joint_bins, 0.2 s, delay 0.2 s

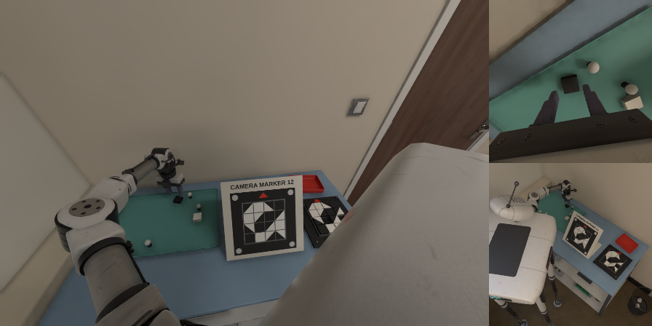R joints -15 95 107 61 -103 -77 6, 876 -157 61, 0 0 -100, -76 -65 0, 47. Torso joints 656. Base. Head -40 37. Camera 236 -56 662, 61 -52 -60, -65 -76 0

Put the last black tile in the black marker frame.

128 124 129 128 131 131 127 108 128 128 128 128 128 128
